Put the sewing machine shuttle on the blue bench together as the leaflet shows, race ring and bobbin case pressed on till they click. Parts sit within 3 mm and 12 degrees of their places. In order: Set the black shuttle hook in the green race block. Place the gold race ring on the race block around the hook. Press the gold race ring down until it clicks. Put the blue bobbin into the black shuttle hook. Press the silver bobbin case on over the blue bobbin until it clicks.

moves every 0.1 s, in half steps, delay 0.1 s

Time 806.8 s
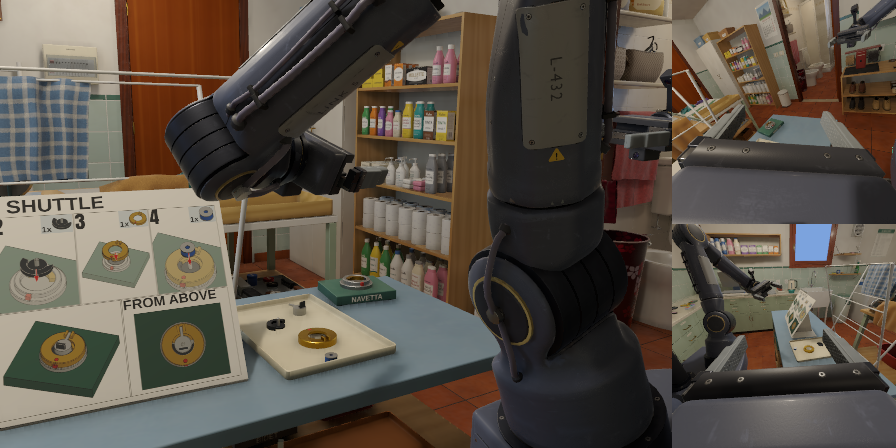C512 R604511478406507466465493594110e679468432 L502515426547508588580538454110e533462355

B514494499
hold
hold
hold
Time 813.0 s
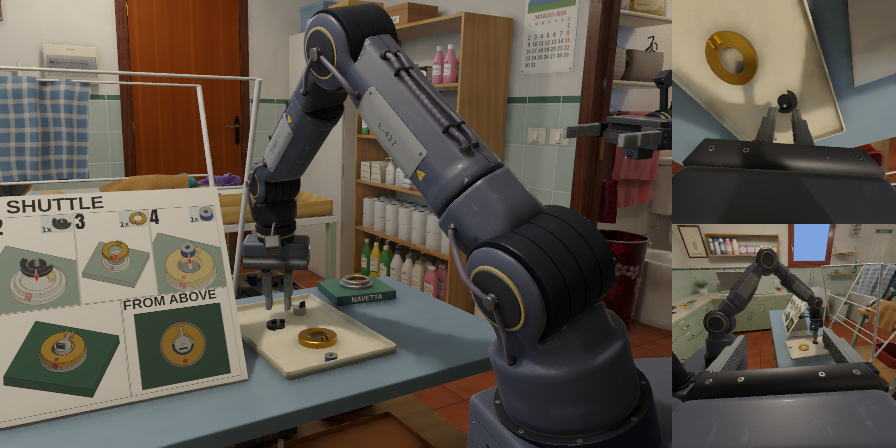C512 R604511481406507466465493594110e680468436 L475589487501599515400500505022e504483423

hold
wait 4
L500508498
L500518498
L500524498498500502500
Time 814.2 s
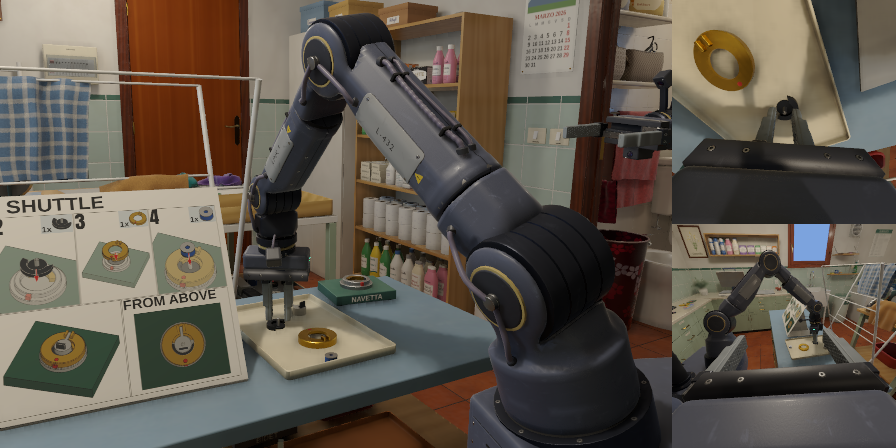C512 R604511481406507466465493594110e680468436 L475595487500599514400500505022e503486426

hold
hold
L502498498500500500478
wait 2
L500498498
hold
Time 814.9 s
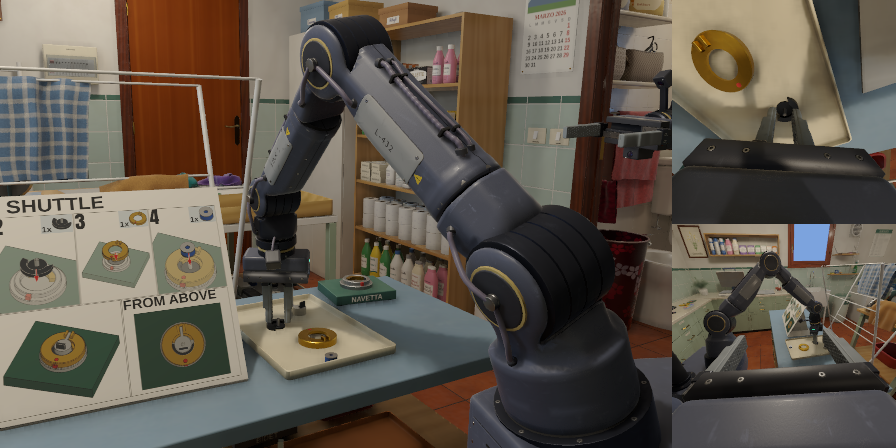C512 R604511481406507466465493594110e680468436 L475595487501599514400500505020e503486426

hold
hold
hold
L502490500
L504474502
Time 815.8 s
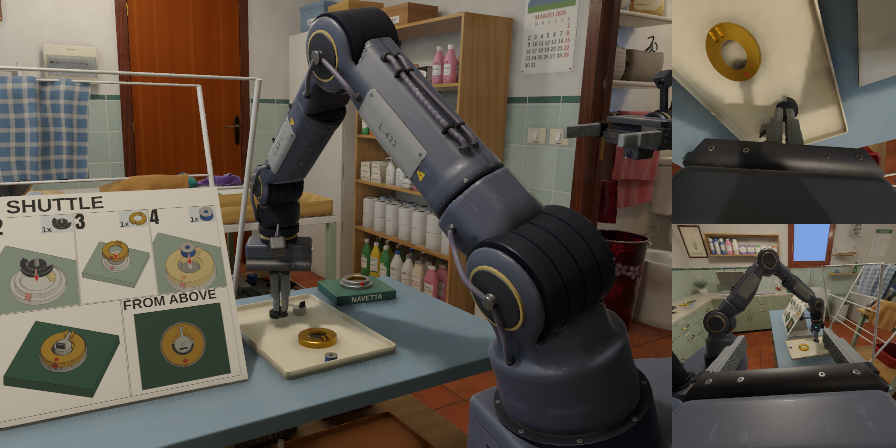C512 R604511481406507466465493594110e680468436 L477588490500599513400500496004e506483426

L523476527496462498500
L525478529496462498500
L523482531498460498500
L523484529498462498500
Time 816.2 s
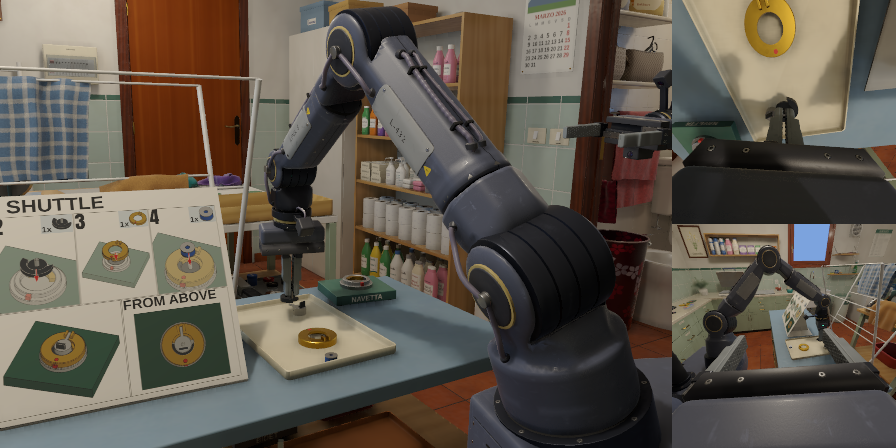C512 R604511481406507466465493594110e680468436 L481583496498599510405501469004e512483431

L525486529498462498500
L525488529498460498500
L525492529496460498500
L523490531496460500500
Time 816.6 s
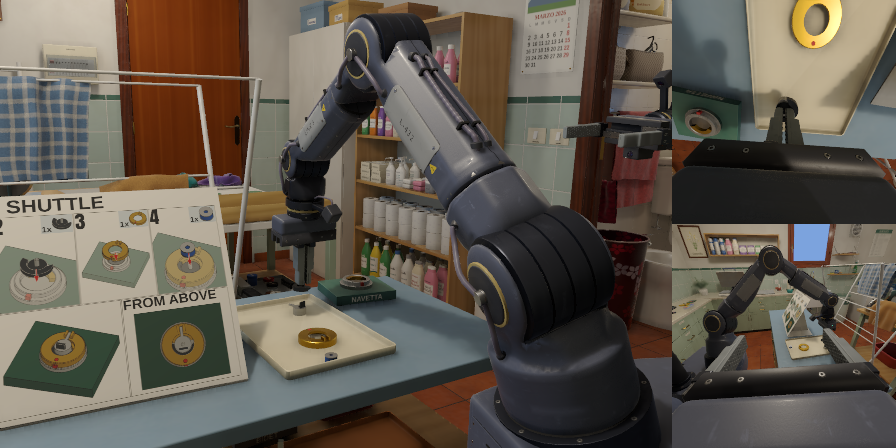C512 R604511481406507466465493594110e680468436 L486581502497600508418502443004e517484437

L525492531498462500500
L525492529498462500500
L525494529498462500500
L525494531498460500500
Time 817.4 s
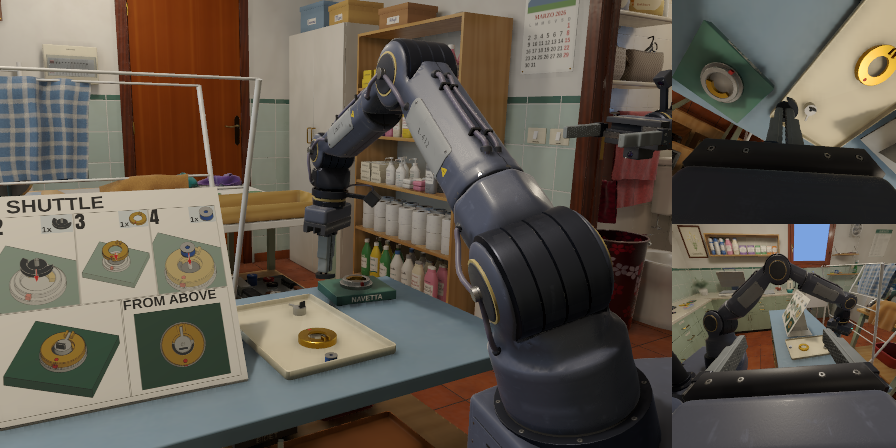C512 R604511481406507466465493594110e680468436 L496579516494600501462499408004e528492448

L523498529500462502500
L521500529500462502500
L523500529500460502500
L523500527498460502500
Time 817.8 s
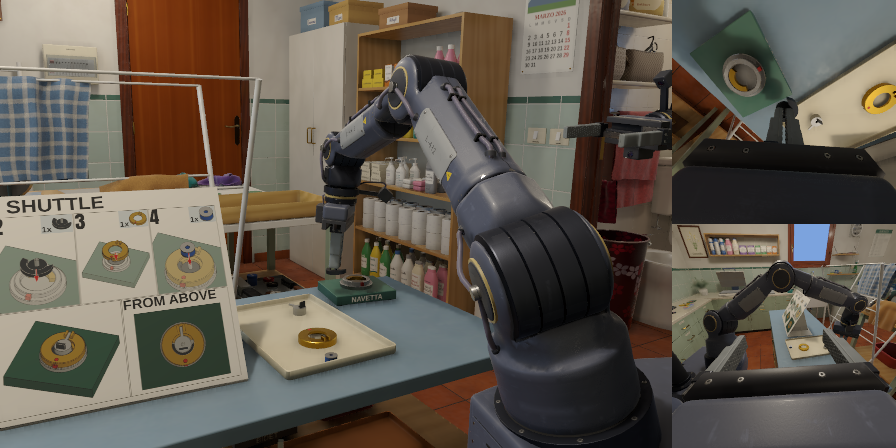C512 R604511481406507466465493594110e680468435 L501579522492600499489498401004e533497454

L523502527500462502500
L521504527500462504500
L521504525500460504500
L519504525500462504500
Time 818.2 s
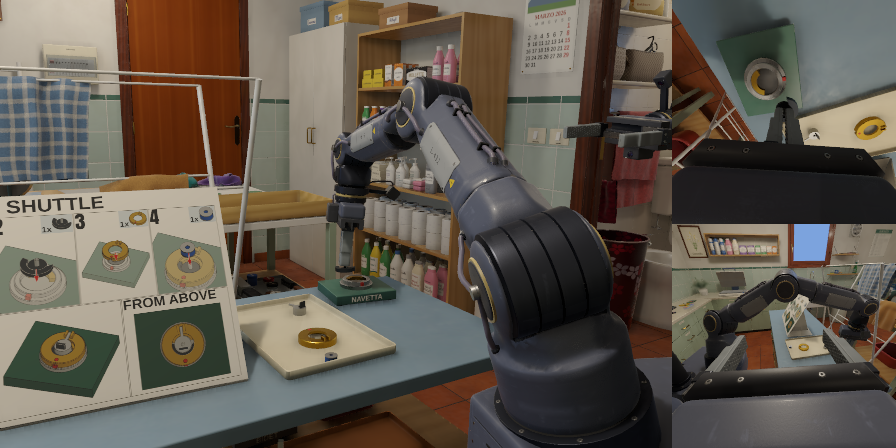C512 R604511481406507466465493594110e680468435 L506580528491599496518497402004e536506459

L517504523500462504500
L519506523500460504500
L517508519500462504500
L513508515502468504500
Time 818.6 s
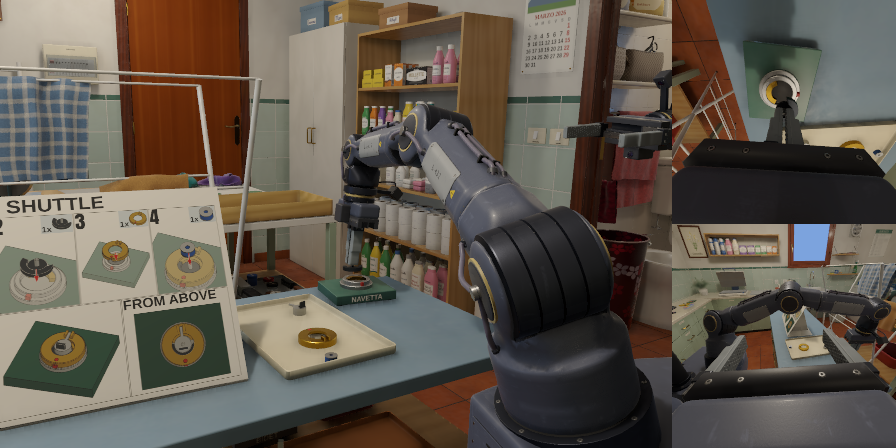C512 R604511481406507466465493594110e680468435 L510581534490599493545498411004e537517463

L508508508502476504500
L506508504500484502500
L502508500500490500500
L500504498
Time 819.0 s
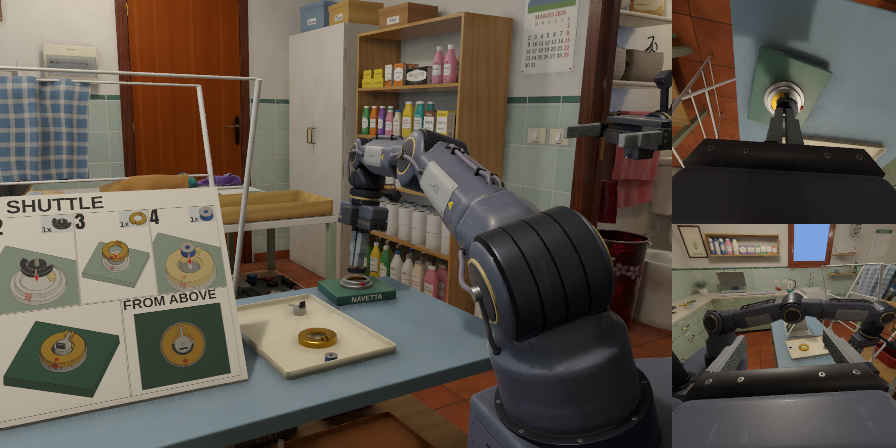C512 R605511481406507466465493594110e680468435 L511583536489599491559499419004e536524465

hold
hold
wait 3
L500498494
hold
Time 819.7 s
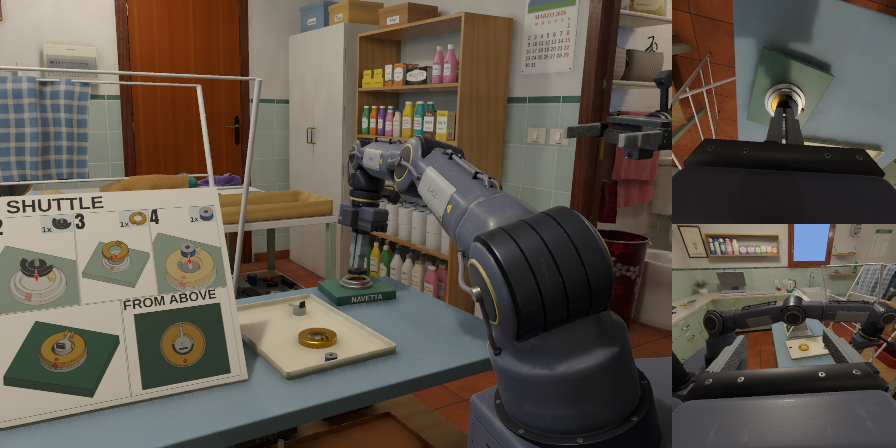C512 R604511481406507466465493594110e680468435 L511584536489599491559499419004e536523465

hold
L498498496
hold
L498500496
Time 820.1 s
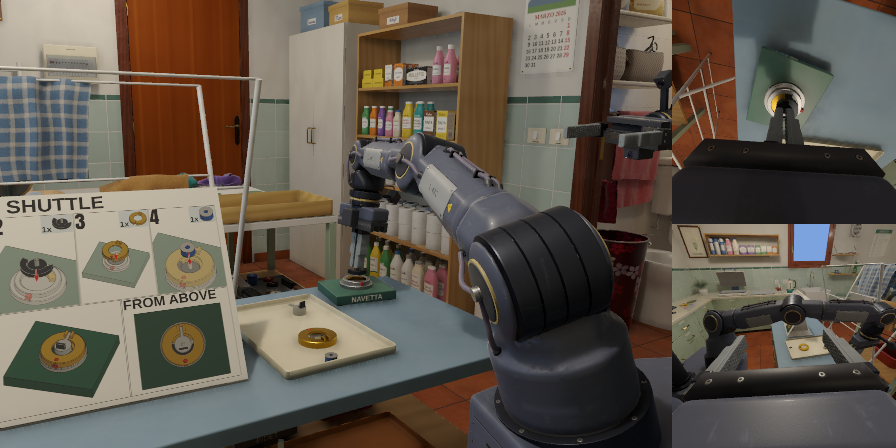C512 R604511481406507466465493594110e680468435 L511584536489599491559500419004e536523465

L498506494500496500500
L498512490
L498512492500496500500
L498508496
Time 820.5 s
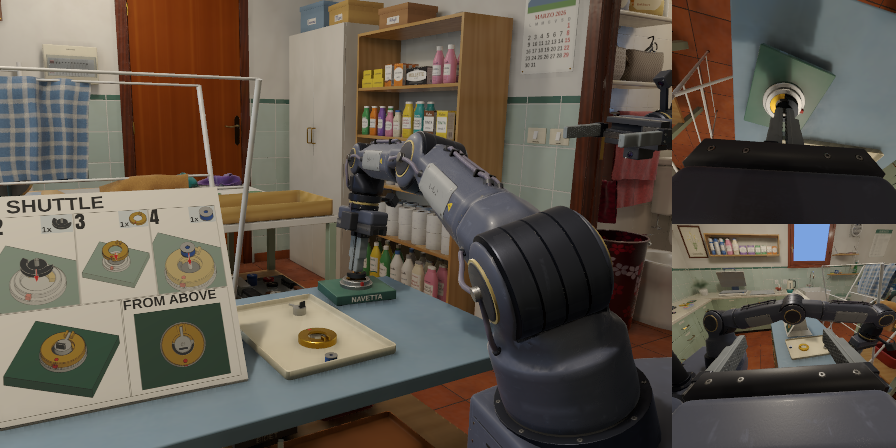C512 R604511481406507466465493594110e680468435 L511586535489599491561499421004e537522464

L498508496
L500506496
L500506496
L500508496
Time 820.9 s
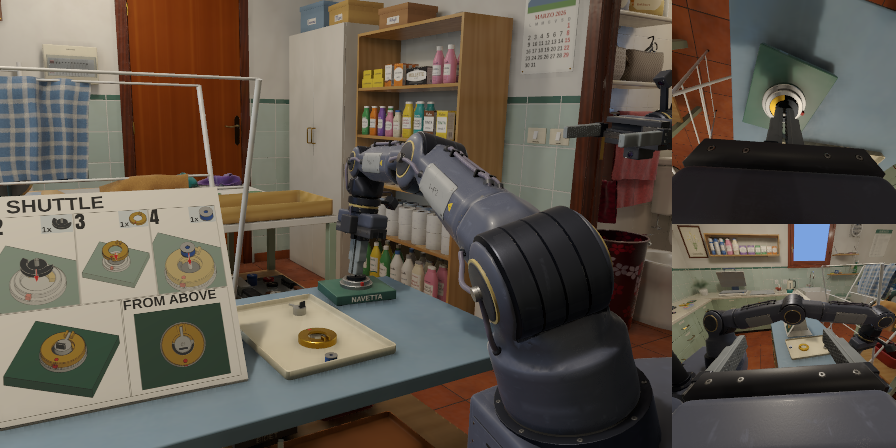C512 R605511481406507466465493594110e680468435 L511587535489599491561499421004e537523465

L500506496
L500504496
hold
hold
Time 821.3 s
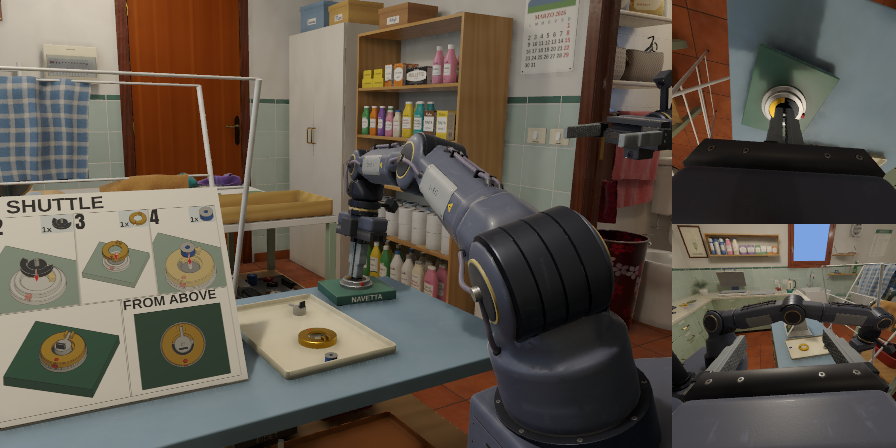C512 R604511481406507466465493594110e680468435 L511589535489599491561499421004e537523465

hold
L500498496500500500540
L500498496500500500540
L500498496500500500540
L500498496500500500540
L500498496500500500540
L500500498500500500540
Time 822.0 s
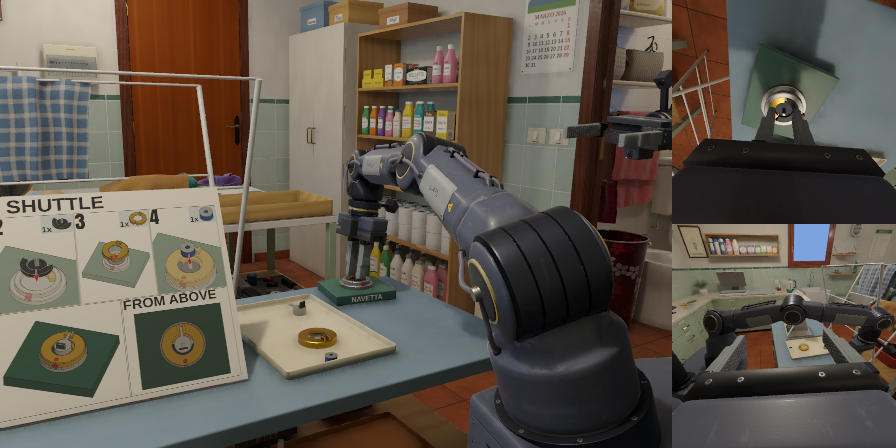C512 R604511481406507466465493594110e680468435 L511589535489599491561499421038e537523465

L500500498500500500540
L498498496500500500538
L500498496
hold
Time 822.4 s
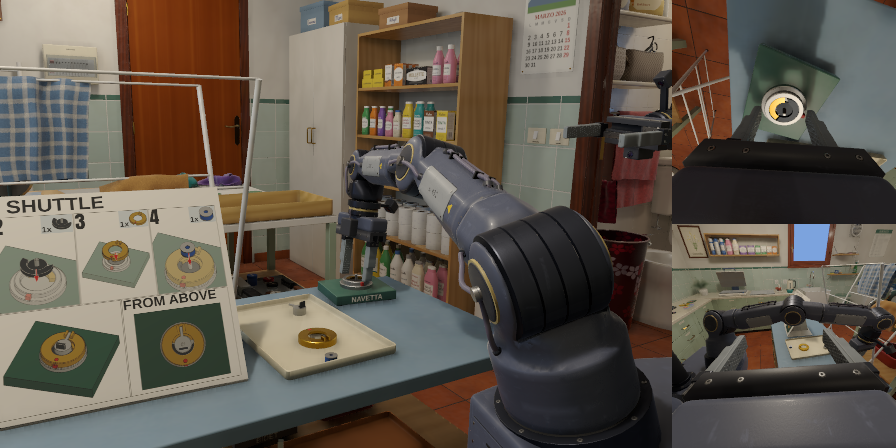C512 R604511481406507466465493594110e680468435 L511589535489599491561499421078e537524465

hold
hold
L498492492
L496478488
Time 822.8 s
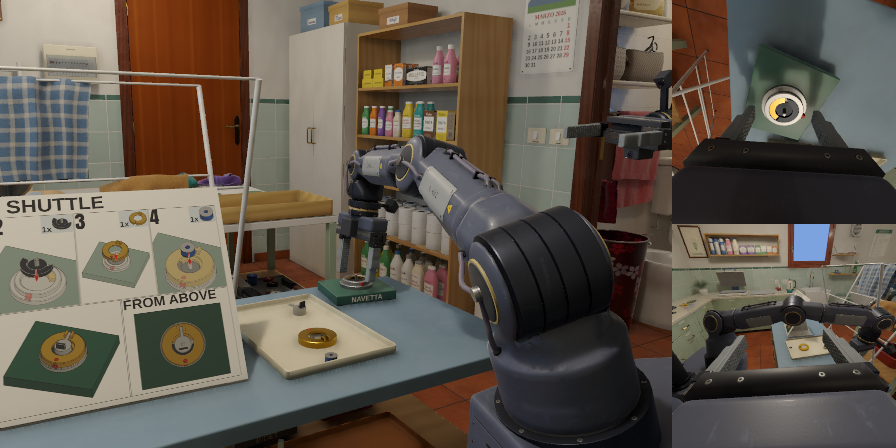C512 R604511481406507466465493594110e680468435 L511588535489599490561499421082e537523465

L493468478504496500500
L490470462508492500500
L488472447512488498500
L484478439516486499500
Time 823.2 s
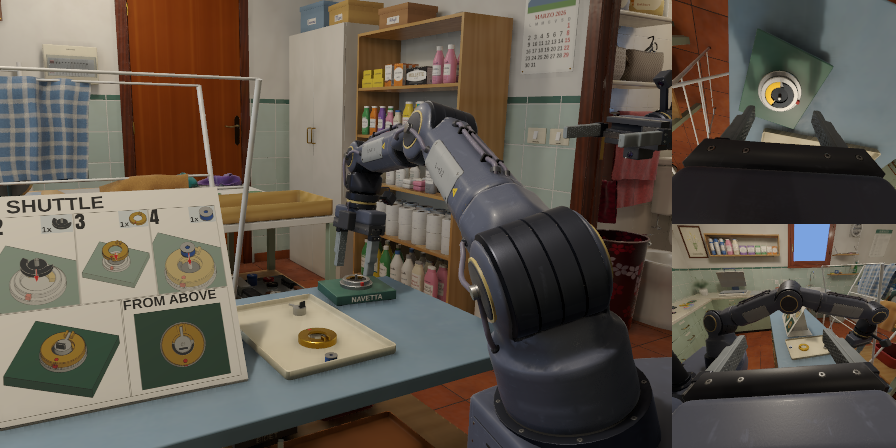C512 R605511481406507466465493594110e680468435 L509583529490599495565503424082e539505459

L481486433522484499500
L479492425526482499500
L477496415528482499500
L478502407524480499500
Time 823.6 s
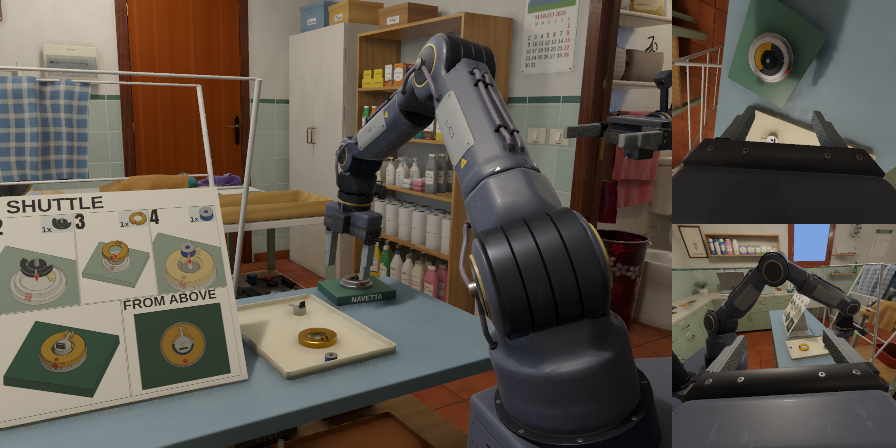C512 R604511481406507466465493594110e680468436 L505581514490599512574515434082e540484445

L474506399518478499500
L472512397506476496500
L470516395490474494500
L474518401480474491500
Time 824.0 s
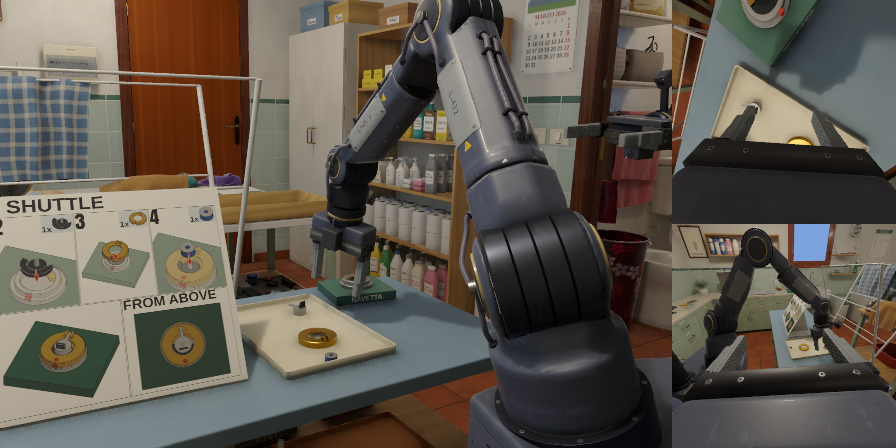C512 R604511481406507466465493594110e680468436 L499583493490598515584517449082e537474433

L476518411476476489500
L477522417477478487500
L481526427480478489500
L486526445488482492500
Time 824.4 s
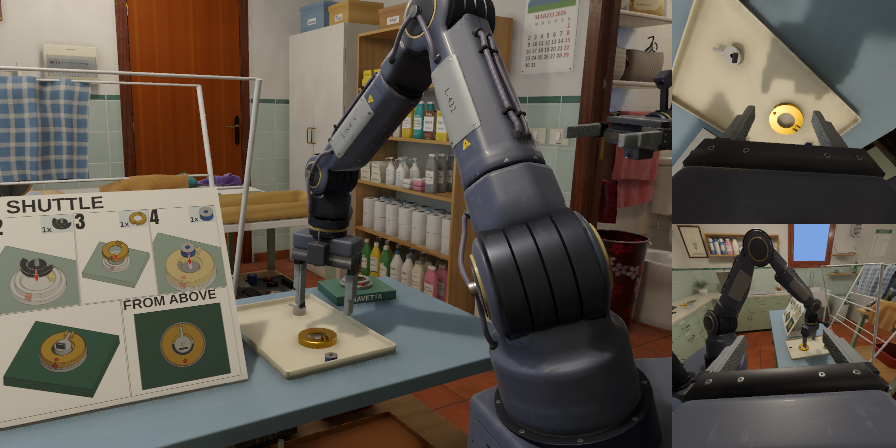C512 R604511481406507466465493594110e680468436 L494588476497600499593503462082e533475433

L491522464494488496500
L495516480498494498500
L498508492
hold
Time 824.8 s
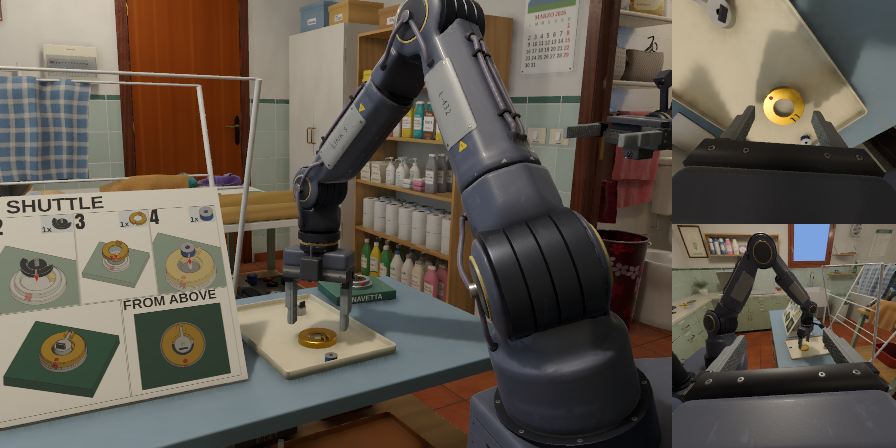C512 R604511481406507466465493594110e680468436 L493591471499600497595500467082e531476434

L500498498
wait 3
L500498500
hold
L500500500
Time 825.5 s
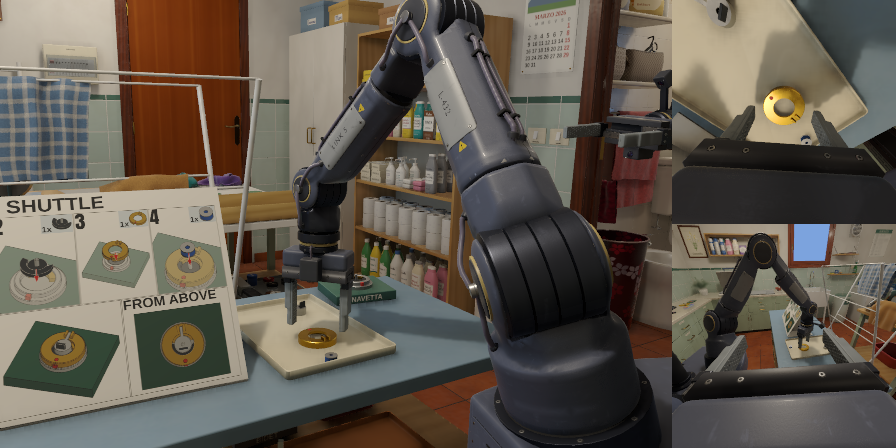C512 R604511481406507466465493594110e680468436 L493591471499600497595500467082e531476434

hold
hold
L500508498500498500500
L502520498
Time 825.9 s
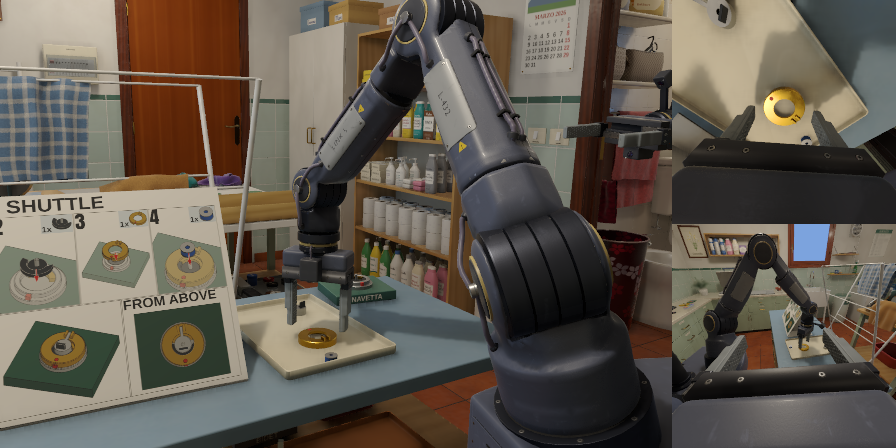C512 R604511481406507466465493594110e680468436 L493592472499600497595500468082e531477435

L502524498
L500522498
L498516498
L500510500
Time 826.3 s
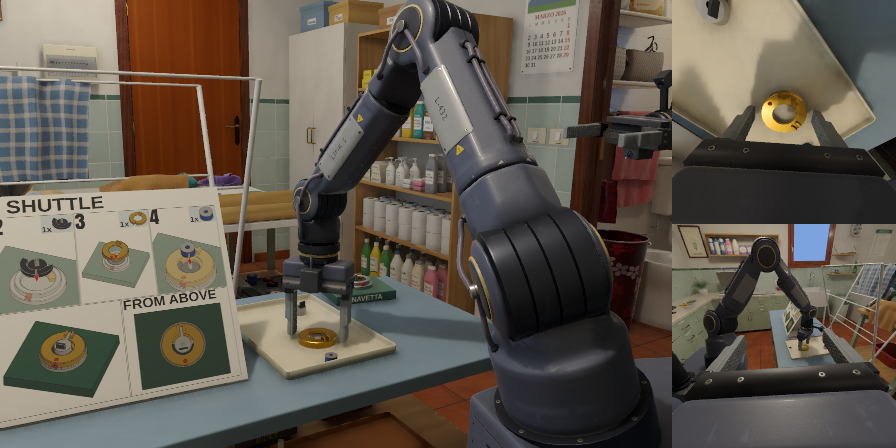C512 R604511481406507466465493594110e680468436 L493597471499600496595500468082e530479437

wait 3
L500500498500500500460
L500500498500500500460
L500498498500500500460
L500498498
hold
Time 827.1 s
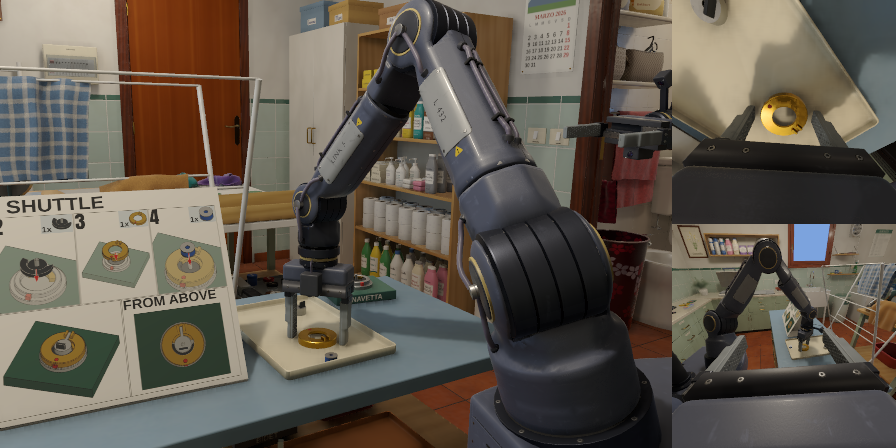C512 R604511481406507466465493594110e680468436 L493597472499600496595500468079e530480438

L500500498500500500460
L500500498500500500490
L500500498500500500490
L500490500500500500490
L502476504
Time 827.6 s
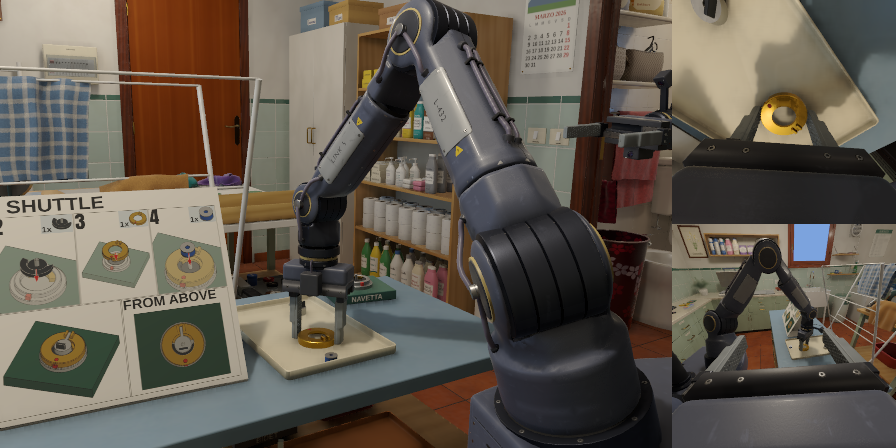C512 R604511481406507466465493594110e680468436 L493597472499600496595500468065e530479437

L504466510502506500500
L506466512500518500500
L505472516500528498500
L507476522500536498500
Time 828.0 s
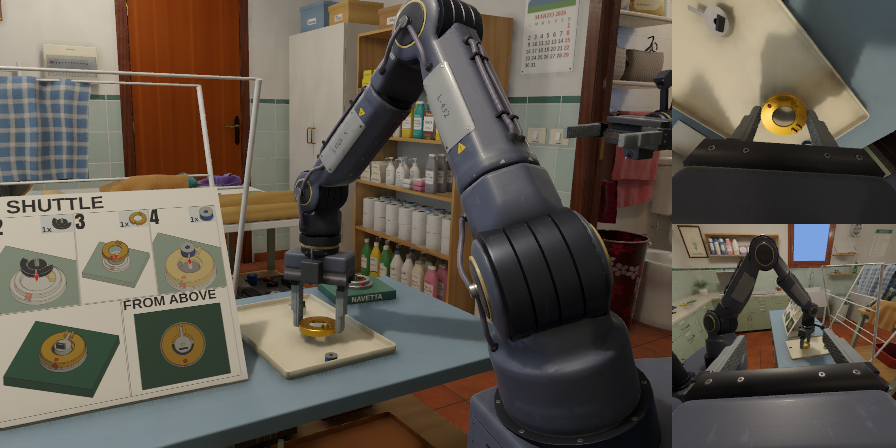C512 R604511481406507466465493594110e680468436 L493591474499600496592500461065e531477435

L507478522500538498500
L507480524502540498500
L507484524502538498500
L507486524502538500500
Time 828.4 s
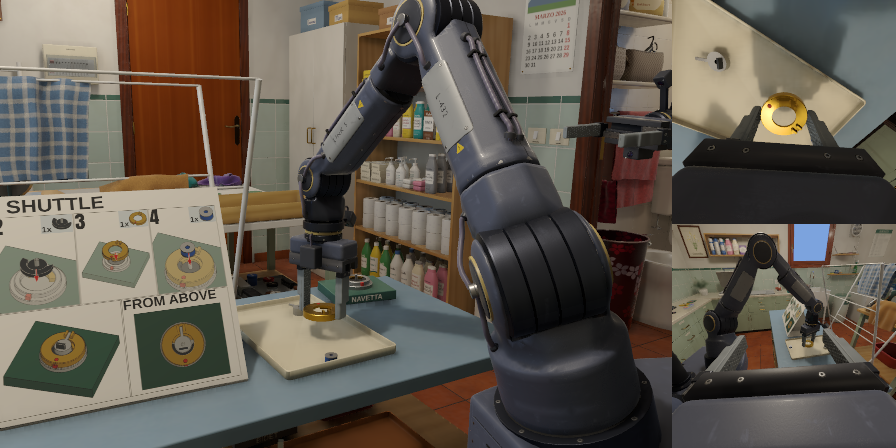C512 R604511481406507466465493594110e680468436 L495587479500600497577499437065e530476434

L509488524500538500500
L509488524500538498500
L507488524500538498500
L509488526502538498500
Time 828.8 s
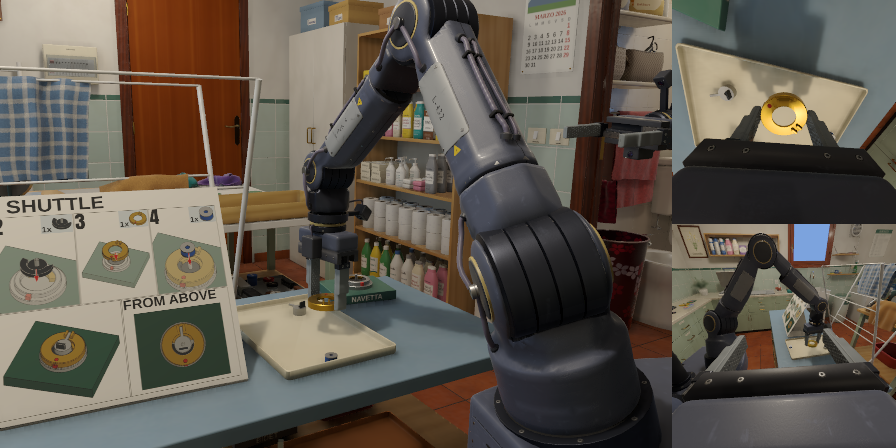C512 R604511481406507466465493594110e680468436 L497585485500600498557498418065e529477434

L509490526502538500500
L507492526502538500500
L507492526500540498500
L509492524500540498500
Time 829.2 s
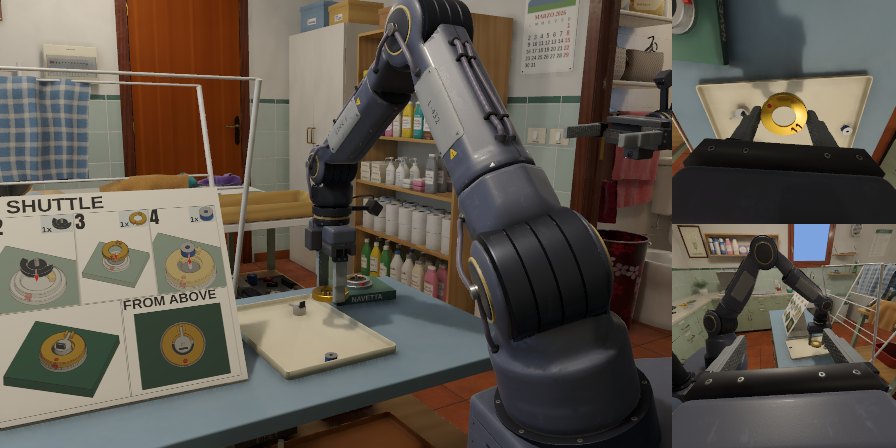C512 R604511481406507466465493594110e680468436 L498583491499600498532499405065e528479435

L509492526502540500500
L509494526502538500500
L509494526502538500500
L509494526502538498500
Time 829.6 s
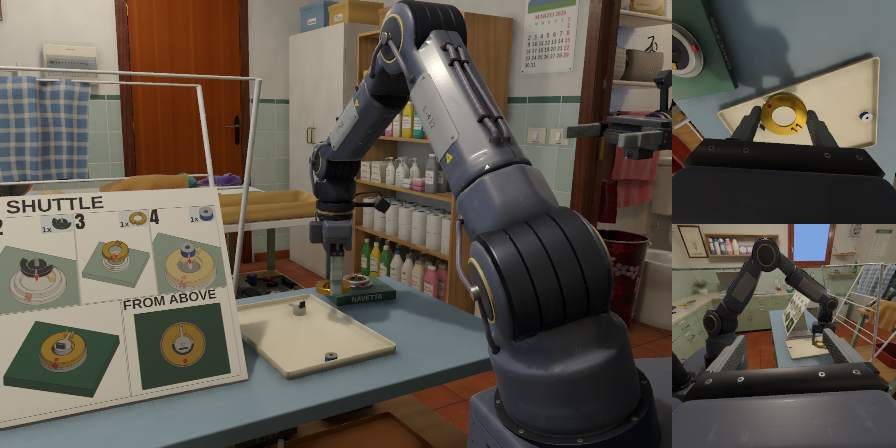C512 R604511481406507466465493594110e680468436 L500582497500600499504499400065e526480437

L507494524500538500500
L507496526500540500500
L509496528502540500500
L507496524502538500500
